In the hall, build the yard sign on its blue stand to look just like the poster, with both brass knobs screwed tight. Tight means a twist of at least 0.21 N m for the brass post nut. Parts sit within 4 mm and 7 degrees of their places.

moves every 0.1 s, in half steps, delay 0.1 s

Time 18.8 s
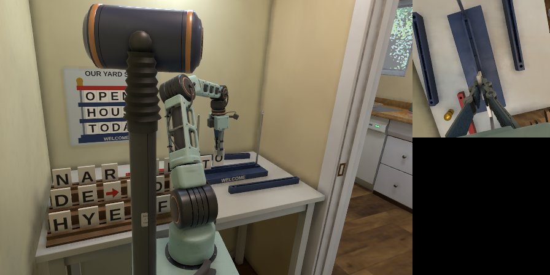C517 R523609544508600504540500408007e482530462

R492506496
R494506496
R496508498
R498510500
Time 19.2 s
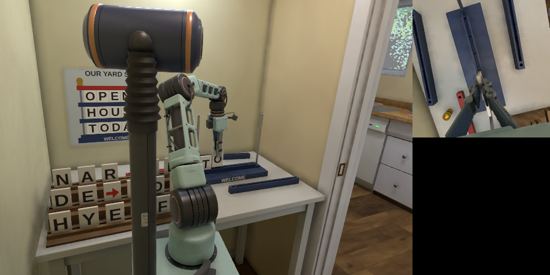C517 R522610543508600504540500408007e481530461

R500512500
R500512500
R500510500502498500500
R500510500
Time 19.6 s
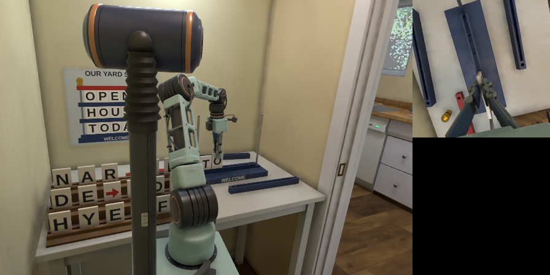C517 R522613543508600504540500408007e481530461

R500510500500500500500
R500510500
R500506500
hold
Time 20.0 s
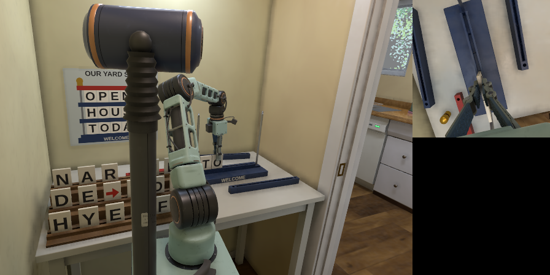C517 R522615543508600504541501409007e480530461

hold
R500502500500500500517
hold
hold
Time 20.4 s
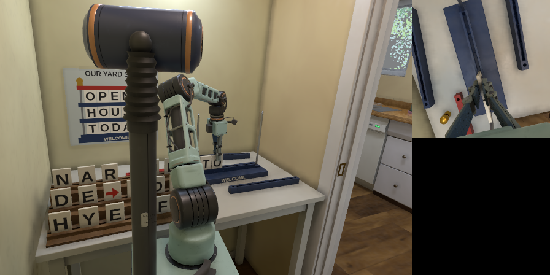C517 R522615543508600504540501409018e481531461

hold
hold
hold
Re490506504
Re476516509
